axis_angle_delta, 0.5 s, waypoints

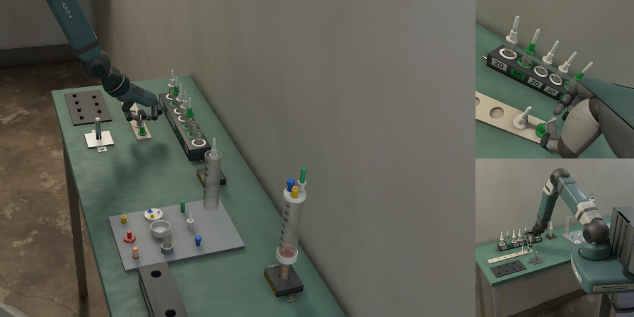R 328 -517 47, 17 4 -98, 21 -98 0, 7, tips 18 31 107, 18 63 108, 7 43 74. Base. Camera -1209 -820 980, 83 2 -56, 6 -100 6

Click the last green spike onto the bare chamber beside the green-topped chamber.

position: 0.0 0.1 -2.0; rotation: 0.94 0.34 0.10 0.1; gripper: 0.7; thumb: 0.0 0.0 0.0; index: 0.0 0.0 0.0; middle: 0.0 0.0 0.0
base: 0.0 0.0 0.0
